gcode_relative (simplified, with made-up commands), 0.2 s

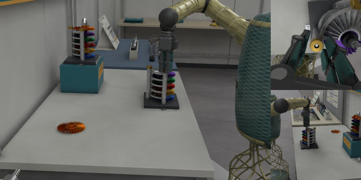R 505 -179 199, -1 0 -100, -19 -98 0, 35. Base. Camera 365 1388 579, 17 -94 -30, -98 -19 3

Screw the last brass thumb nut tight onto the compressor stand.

G91 G1 X-0.4 Y-0.1 Z-0.2 A0.0 B0.0 C22.0 S34.6
